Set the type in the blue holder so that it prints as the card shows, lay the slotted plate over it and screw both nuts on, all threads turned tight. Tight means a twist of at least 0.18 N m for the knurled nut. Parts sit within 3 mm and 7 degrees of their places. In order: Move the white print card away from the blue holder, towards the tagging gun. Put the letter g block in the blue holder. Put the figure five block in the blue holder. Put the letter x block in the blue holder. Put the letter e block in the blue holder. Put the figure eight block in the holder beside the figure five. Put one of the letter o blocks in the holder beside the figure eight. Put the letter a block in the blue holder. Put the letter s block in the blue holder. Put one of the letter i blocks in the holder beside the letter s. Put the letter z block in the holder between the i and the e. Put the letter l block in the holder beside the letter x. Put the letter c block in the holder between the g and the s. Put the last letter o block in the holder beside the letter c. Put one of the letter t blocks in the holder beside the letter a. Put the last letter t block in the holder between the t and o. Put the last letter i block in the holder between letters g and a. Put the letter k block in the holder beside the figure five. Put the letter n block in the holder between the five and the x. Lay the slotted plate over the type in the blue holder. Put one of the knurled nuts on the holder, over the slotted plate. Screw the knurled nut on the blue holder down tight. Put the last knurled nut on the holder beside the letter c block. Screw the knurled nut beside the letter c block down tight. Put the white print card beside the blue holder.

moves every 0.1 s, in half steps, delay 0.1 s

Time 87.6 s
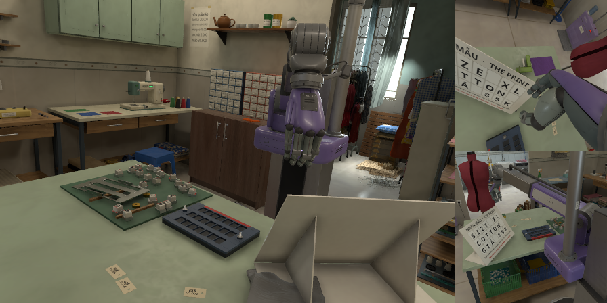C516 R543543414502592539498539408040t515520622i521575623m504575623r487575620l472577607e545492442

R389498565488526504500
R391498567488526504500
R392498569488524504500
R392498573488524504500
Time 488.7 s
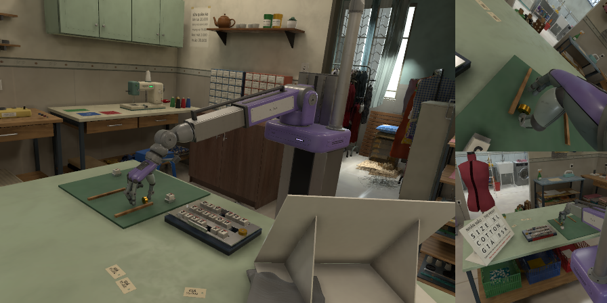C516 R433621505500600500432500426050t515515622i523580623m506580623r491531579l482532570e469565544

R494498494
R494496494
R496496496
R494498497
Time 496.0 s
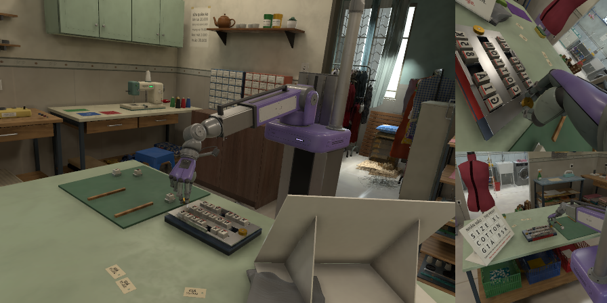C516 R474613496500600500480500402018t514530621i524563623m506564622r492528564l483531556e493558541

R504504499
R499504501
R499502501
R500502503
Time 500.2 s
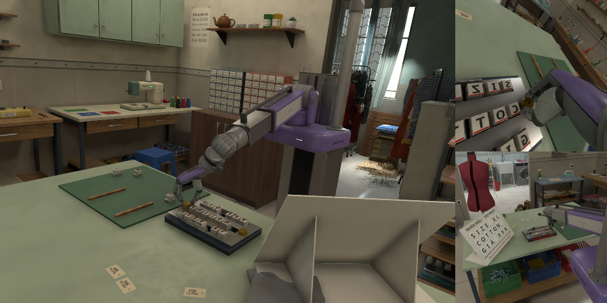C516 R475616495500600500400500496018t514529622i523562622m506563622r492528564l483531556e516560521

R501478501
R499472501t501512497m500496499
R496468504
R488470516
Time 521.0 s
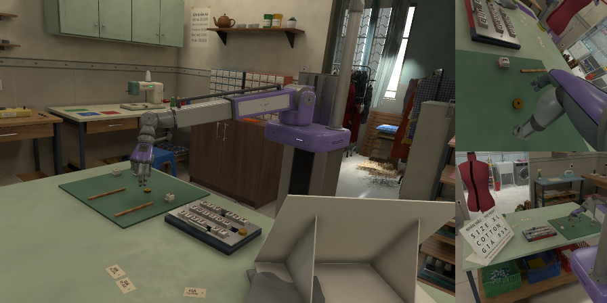C516 R430614535500600500502500400092t515493622i524602620m506598624r492531578l482532570e448559573

Rt500503500i500496501m500497499
R503500500t500508500i500493502m500490500
R503504500t500511500i500491503m500488500
R504506501t500511500i500493502m500489500
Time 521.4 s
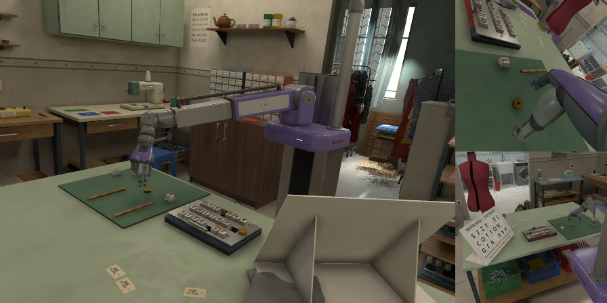C516 R430614535500600500502500400089t515494622i524599620m506598623r492531578l482532570e448559573

R504504501t500511500i500493502m500490500
R504504499t500511500i500492501m500489500
R504504499t500509500i500490501m500489500
R503504500t500507500i500489500m500489500
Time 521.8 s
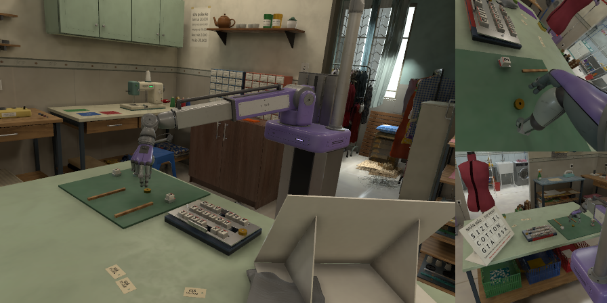C516 R431615535500600500502500400064t515508622i524589623m506584623r492531578l482532570e449560573

R503504500t500506500i500489500m500495500
R503506500t500505500i500491500m500496500
R504506501t500506500i500497500
R504504501t499500500i500499500m500499500
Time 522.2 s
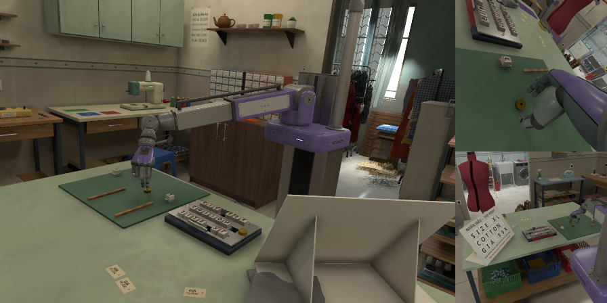C516 R431617535500600500502500400044t515517622i524576623m506575623r492531578l482532570e449561572

R503502500t500501499i499496499m500496499r500499499l500500499
R504504499t500498500i500498500m500499500r499500500l500501500
R503508500t500502500i500499500
R503514500t500501500i500502500
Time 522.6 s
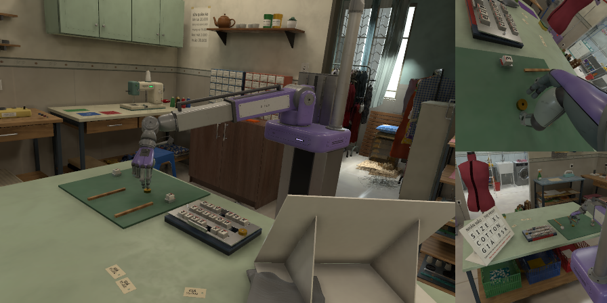C516 R432618535500600500502500400039t515518622i523572623m506572623r491531578l482532570e450563572

R501518501t500507499i500498500m500498499r500500498l501500500
R501518501t500502500i500499500m500501500r501500500l501500501
R500514503t500502500i500499500m500500499
R501510501i500501500m500502500
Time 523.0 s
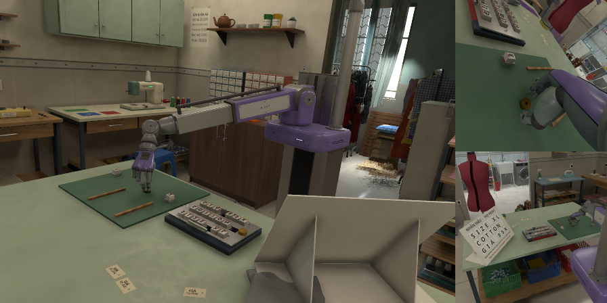C516 R432621534500600500502500400034t515522621i524572623m506571622r491532578l482532570e450566572

R501506501
R501504501m500501501
hold
hold
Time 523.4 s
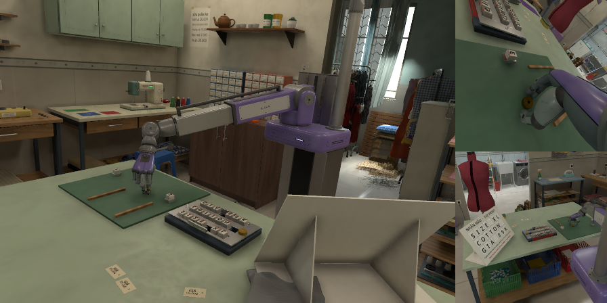C516 R432624535500600500502500400036t515522622i524573623m506573622r492532579l482532571e450567572

Rt500503500i500497500m500497500
Rt500506500i500493500m500494500
Rt500510500i500491500m500490500
Rt500506500i500495500m500494500
Ri500495500m500494500
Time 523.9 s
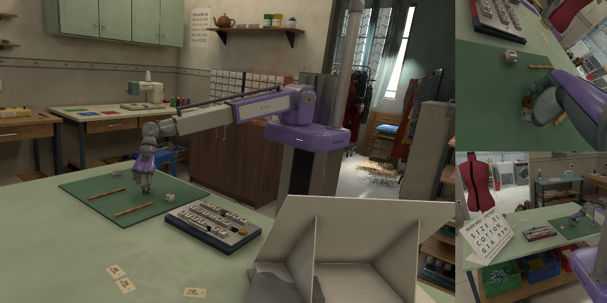C516 R432623535500600500502500400023t515529622i524566623m506567623r492532579l482532571e450567572

Rt500499500i500499500m500498499
Rt500504498i499497499m500496498r500499498l501500499
Rt501510497i499495499m500494498r500499496l501499496
R500490500l502499496
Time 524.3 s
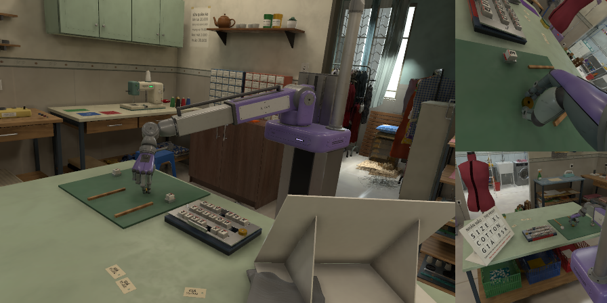C516 R432624535500600500502500400020t515529621i523564623m506565623r492531578l482532570e450567572

R500474500r500499496l502499496
R501454501i499495499m499494498r500499496l502499496
R501434501r500499496l501499496
R501438501t500509497r500499496l501499496
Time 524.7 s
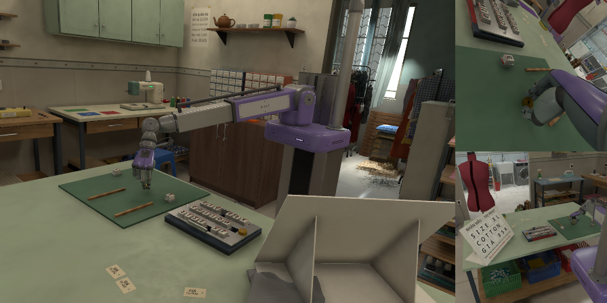C516 R432617535500600500502500400018t515530621i523563623m506565623r492530573l484531564e450563572

R501466501r500499496l500499496
Rr500499496
Rr500499496l500500498
Rr500499496
R503494500
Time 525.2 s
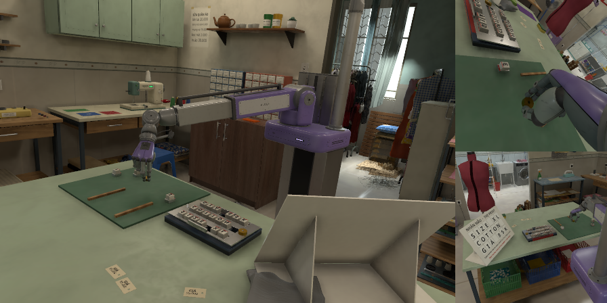C516 R432611534500600500502500400018t515531621i523563623m506564623r492529568l483530559e450557572

R507480496r500500496l500501499
R517464488500502500500
R539458468500506500500
R560462447500510500500
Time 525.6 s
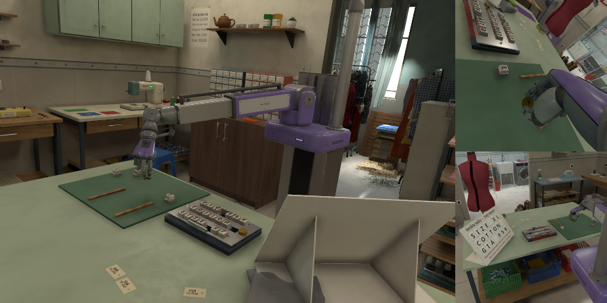C516 R433608533500600500502500400018t515531621i523563623m506564623r492528565l483530557e452554571

R579476429500512500500
R591490421500514500500
R593498418499514501500
R593498418499514501500
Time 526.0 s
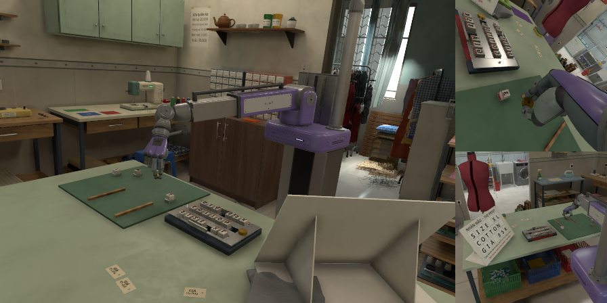C516 R448603520500600501493501400018t515531621i523563623m506564623r492528565l483531557e468549560

R592500419499514499500
R591504421499512499500
R577522435500510500500
R560538449499508501500
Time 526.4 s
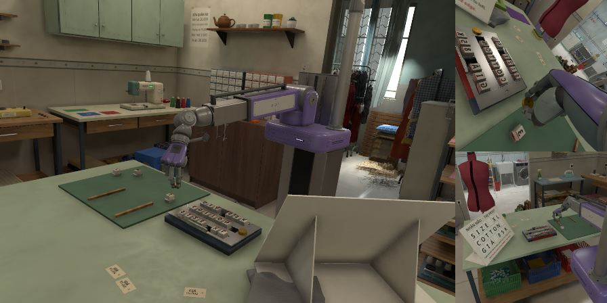C516 R467603502500600500484501401018t515531621i523563623m506564623r492528565l483531557e487550546

R533546471497506500500
R511540491
R500522503t499509498i500495499r499501498l501500500
hold
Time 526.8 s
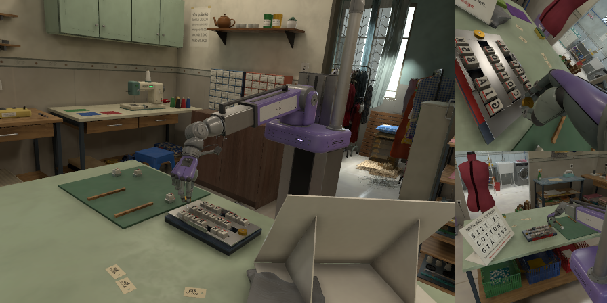C516 R475612495500600500479500402018t515531621i523563623m506564623r492528565l483531557e495557541

R500500503
hold
hold
hold
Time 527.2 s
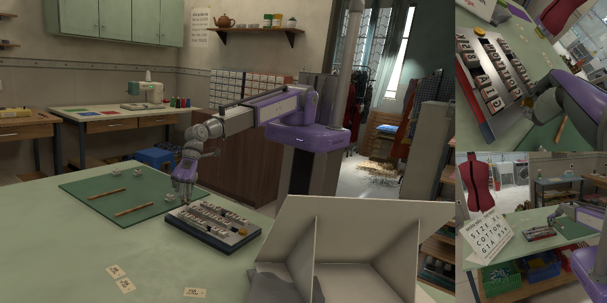C516 R475613495500600500479500402018t514530622i524562623m506565623r492529564l483531556e495558541

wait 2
R500500503
R500504503t502510497
R499504501
R500504500
hold
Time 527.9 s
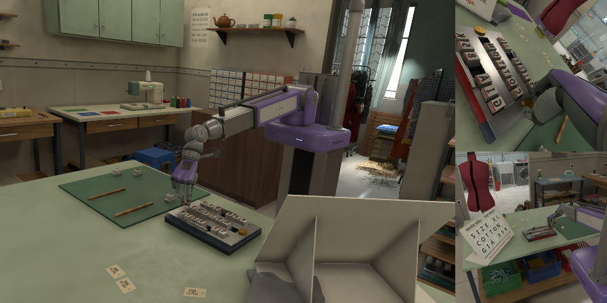C516 R475614495500600500479500402018t514530622i524562623m506564623r492529564l483531556e495559541

R501502501
R500502503
R500504503
hold
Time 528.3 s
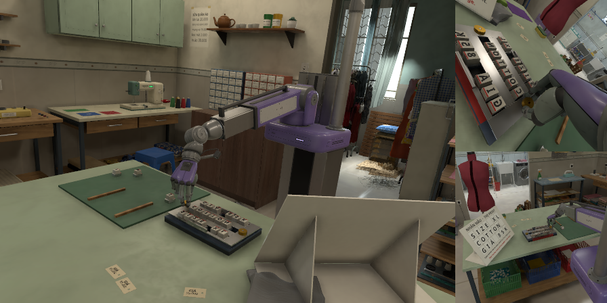C516 R475615495500600500479500402018t514531622i524562623m506565623r492529564l483531556e495560541

R500504503
hold
hold
R500498503
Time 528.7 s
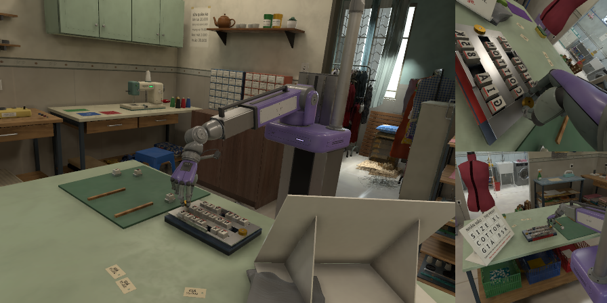C516 R475615495500600500479500402017t515531621i524562623m506565623r492529564l483531556e495560541

R501492501
R500492500
R499494499
hold
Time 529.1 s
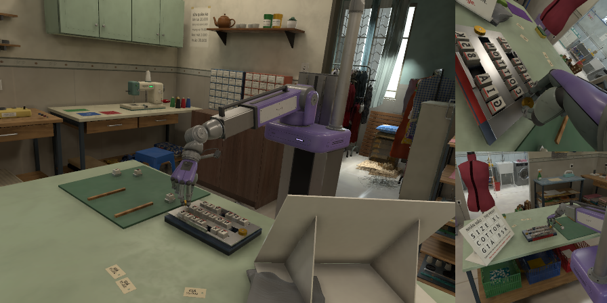C516 R475614495500600500479500402018t515531622i524562623m506565623r492529564l483531556e495559541

hold
R501498501
R501500501
R500502503
R499502501
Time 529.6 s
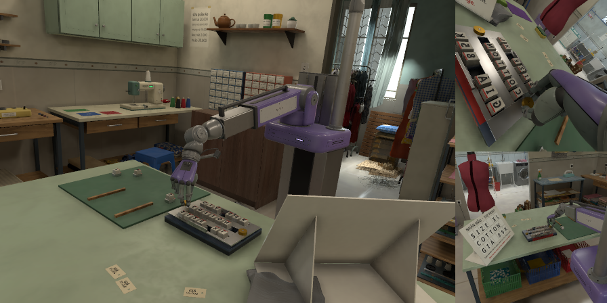C516 R475615495500600500479500402018t515531622i524562623m506565623r492529564l483531556e495559540

R499502501
R501502501
R501504501
hold
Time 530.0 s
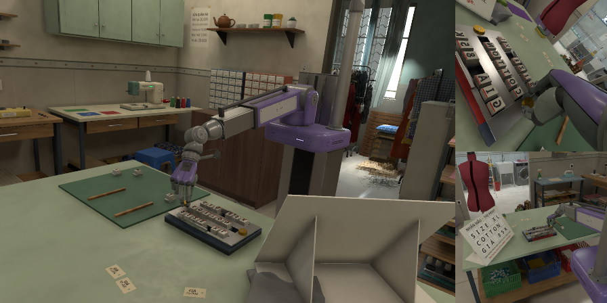C516 R475615495500600500479500402018t515531622i524562623m506565623r492529564l483531556e495560540

R500504503
hold
hold
R500498503
R500492503
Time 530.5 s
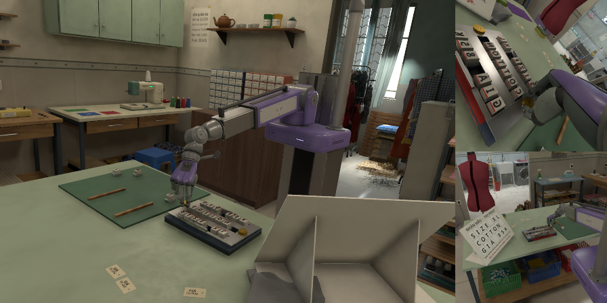C516 R475615495500600500479500402017t515531621i524562623m506565623r492529564l483531556e495560540

R501492504
R502494507
R502496507
hold
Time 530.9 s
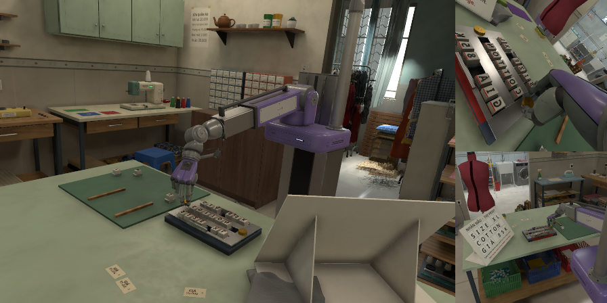C516 R475614495500600500479500402018t515531622i524562623m506565623r492529564l483531556e495559541

R500500503
hold
R500502503
R501502501
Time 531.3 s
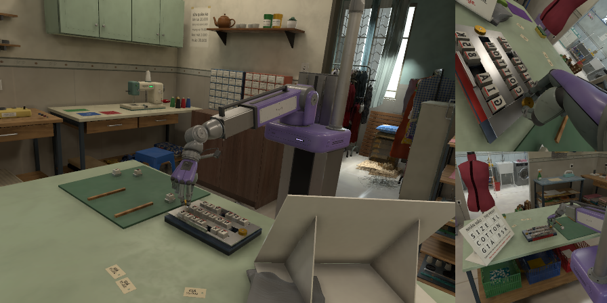C516 R475615496500600500479500402018t515531622i524562623m506565623r492529564l483531556e495559541

R501502501t500509497i498495499m501494498
R501502501
R500502503
R499502501
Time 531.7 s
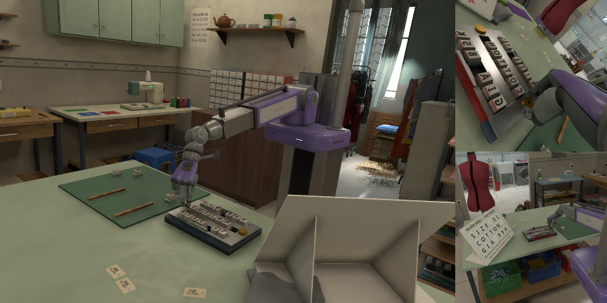C516 R475615496500600500479500402018t514531622i523562623m506565623r492529564l483531556e495560541

hold
hold
R500498503
hold
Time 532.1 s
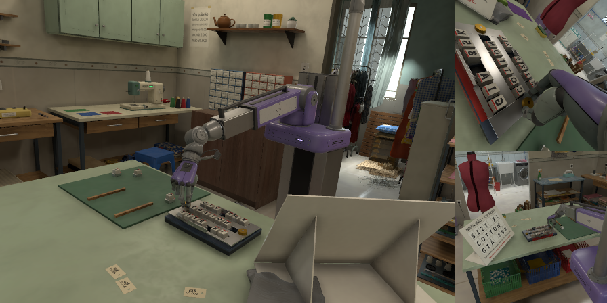C516 R475616496500600500479500402018t514530622i523562623m507565623r492529564l483531556e495560541

hold
hold
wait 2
R499498504
hold
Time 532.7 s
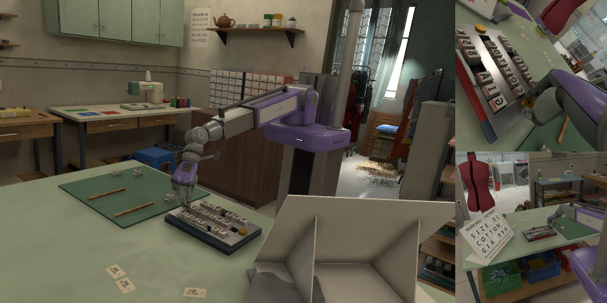C516 R475616496500600500479500402018t514530622i523562623m507565623r492529564l483531556e495560541

hold
R500500503
R500502503
R499502501500504500500
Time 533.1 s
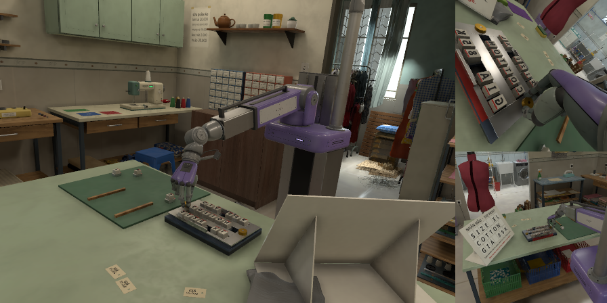C516 R475616496500600500479500402018t515531622i523562623m507565623r492529564l483531556e495560541

R497500503500514500500
R499498504500546500500
R499500504501580501500
R500500503501596501500
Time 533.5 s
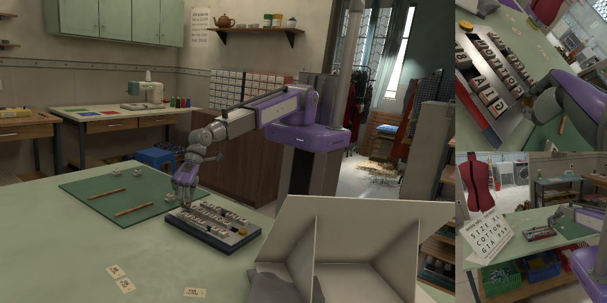C516 R475617496501600500458500409018t515531621i523563623m507565623r492529564l483531556e498561541

R499498501500598500500
R499498501500600500500
R499498501501608501500
R497498503501598504500
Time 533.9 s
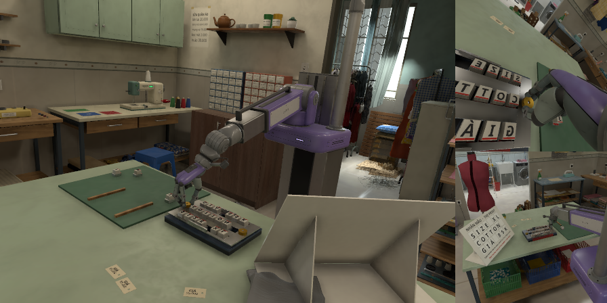C516 R475617495502600500409501458018t515531621i523563623m507565623r492529564l483531556e511560532

R497498503501564504500
R499498504501528501500
Rt501510497i500496499m499496498
hold
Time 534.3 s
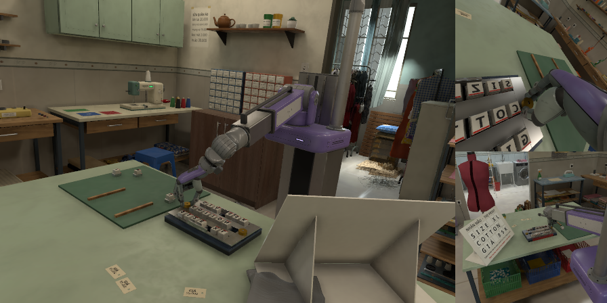C516 R475617495500600500400500497018t515530622i523562623m507564623r492529564l483531556e516561521

R500498503
hold
hold
hold
R500500503
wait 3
R499502504
R499504504
hold
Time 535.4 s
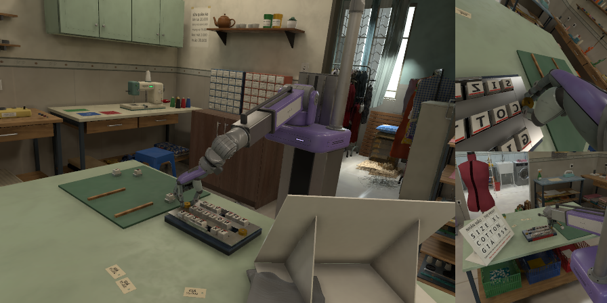C516 R475617495500600500400500496018t515530621i524562623m506564622r492529564l483531556e516561521

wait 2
R500502503500496500500t500505499i499498500m500498500r500500499l500500501
R499502504500486500500t500501500i500501500m500501500r500500499l500500499
R499500504500462500500t500499500r499500500l501500500
R499500504500438500500r499500500l501500500
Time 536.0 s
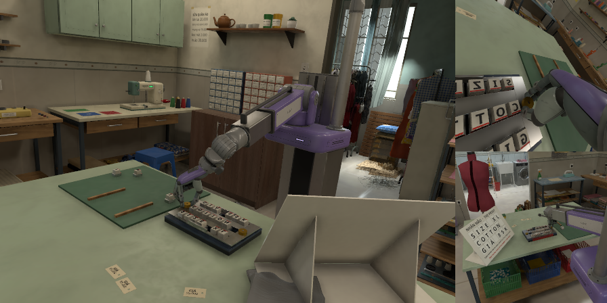C516 R475617496500600500401500489020t515529622i524563623m506565623r492529564l483531556e516561522

R501498504500420500500t499499500i500501500m500501500r500500501
R500496506499412499500i500503500m500502500r501500500
R500496503497408500500t499497499i500507500m500503500
R499496501497408500500t500498500m500503500r500500499
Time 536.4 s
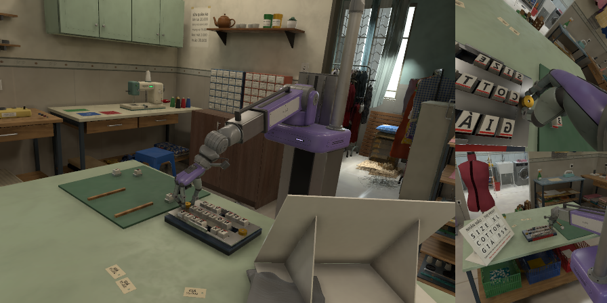C516 R475617496500600501422501437024t515528622i524567623m506566622r492529565l483530556e511561534

R499496501497414500500i500501499r499500500l500500501
R499494501497424500500t500502501i500495500m500499501r499503513l499502515
R500496500496448499500t500505500i500495500m500496500
R499496501497474497500t500505500i500495500r499502510
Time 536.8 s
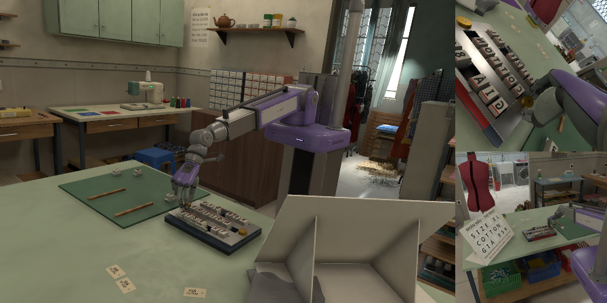C516 R475617496499600501469500405026t515527622i524567623m506568623r492530572l483531564e499561541

R499498501499494499500t501506499i499496499r500500502l500501503
R499498501500510500500t502514496i499492498m500494498r500499497l501500498
R501498501500536500500t502521492i498488497m500490496r500499496l501499496
R501498501500560500500i498488497r500499496l502499496
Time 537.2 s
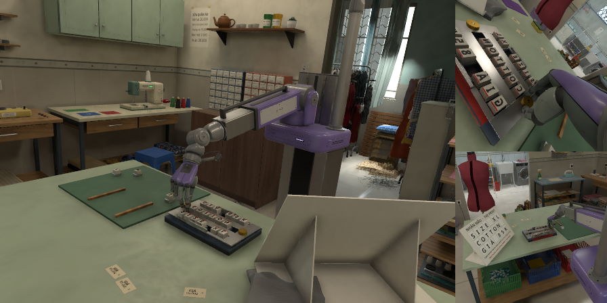C516 R475617496500600500469500405018t515531622i524564623m506563622r492531577l482532569e496561541

R501498501500576500500r500499496l502499496
R501496501500586500500t503517494m500493498r500499496l502500496
R500496500500590500500t503515495i498490498r500499496l501499496
R500496500500590503500t503514495m500494498r500499496l501499496
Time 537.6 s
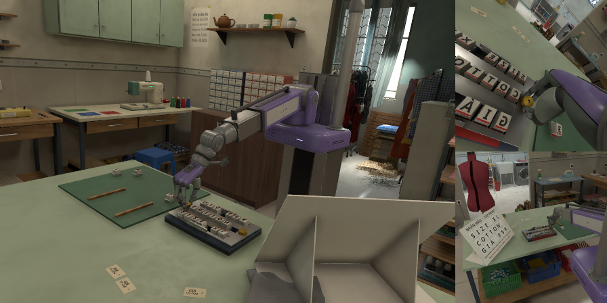C516 R475617496501600500424501435017t514532621i524564623m506563622r492530572l484531563e507561537

R500496500500584503500t503512496i499492498m499495498r500499496l500500497
R500498500500572503500t503510497i499494499m499497499r500499496l500500498
R499498501501550501500t502507498i499495499m500499499r500499496l500501498
R499496501501526501500t502505499i499497500m500499500r500500497
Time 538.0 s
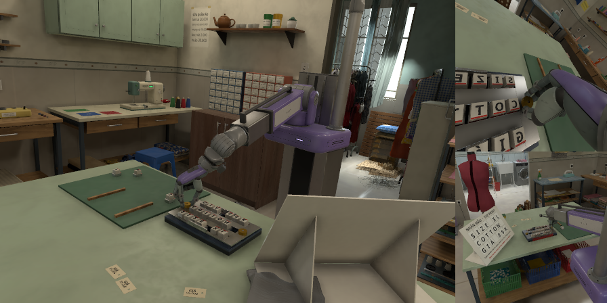C516 R475617496500600499401500485018t514531622i524564623m506563622r492528568l483530559e515561526

R499498501501506501500t501502500i500499500m500499500r500501500l500500501
R499498501500490500500t500501500i500501500m499500500r500501502
R499498501501464499500t500501500m500501500r500500502
R500498503501440499500t500500499i500501500
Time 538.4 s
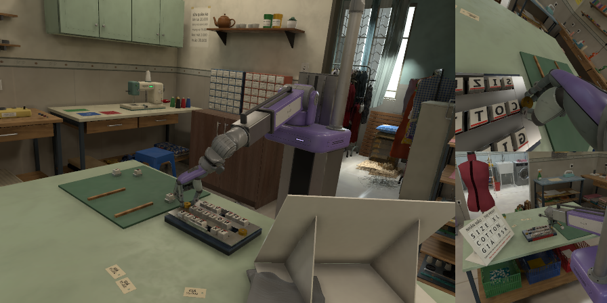C516 R475617496500600500401500485020t514529622i524564623m505563622r492529568l483530559e516561524

R500498503500422500500t500500499i500502500m501502500
R500498503497414500500t500497499i500504500m500503500
R500498503497412500500t500496500i500506500m500506500r500501503l500500502
R500498503497412500500i500504499m500506500r499502505l500501506
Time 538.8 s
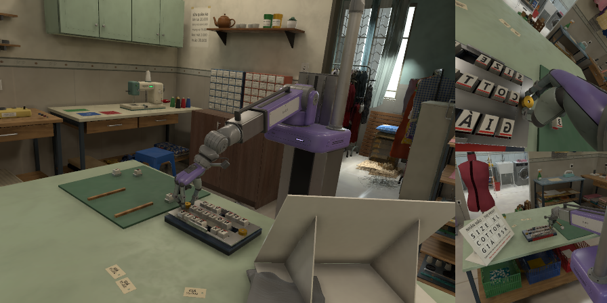C516 R475617496500600501424501435025t514527622i524568624m506566622r492529569l483530559e511561534

R499496501499416499500t501498500i500501499m500503500r499502506l500500504
R499496501499426499500t501503500i500494499m500499500r499502506l499502509
R499496501497448500500t501506500i500497500m500496500r500501504
R499498501497474500500t500505500i500498500
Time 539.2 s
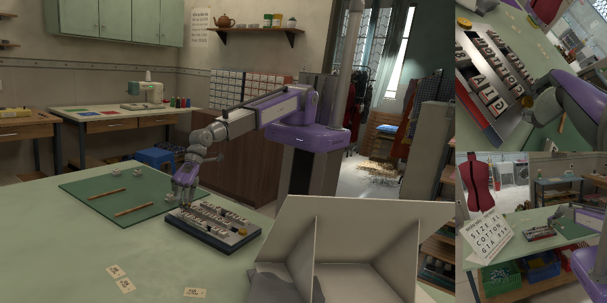C516 R475617496499600501469501405027t515526622i524567622m506569622r491531577l483531567e499561540

R500498503499496499500t500504500i500498500m500496500
R500498503500510497500t500499500m500496500
R500498503500536500500i500497500
R501498501500560500500t501506498i499499500m500498499r500500499
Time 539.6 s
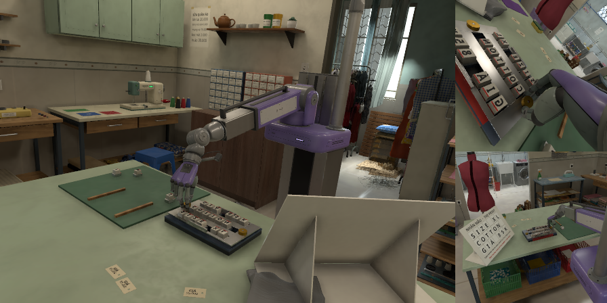C516 R475617496500600500470500405021t515529622i524566623m506565623r491531578l482532570e496561541

R501498501500578500500t502520493i498492498m500492497r500499496l501500498
R500498503500586500500t504531486i497486496m500486494l501499496
R500496500500590503500i498485495r500499496l502499496
R500496500500588503500t504528487m499487494r500499496l502499496
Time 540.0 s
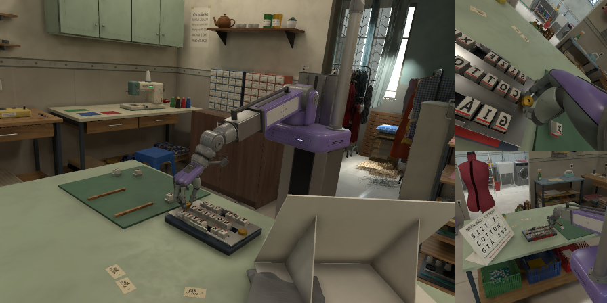C516 R475617496501600500424501435016t515533621i523565623m507563622r492531576l482531567e507561537

R499496499500584503500t504525489i498486496m499488495r500499496l501500496
R499496499501574501500t504524490i498488497m499489496r500499496l501499496
R497496500501550501500t504521492i498490498m500491497r500499496l501499496
R497496500501526501500t504518493i499492498m500493497r500499496l501500496
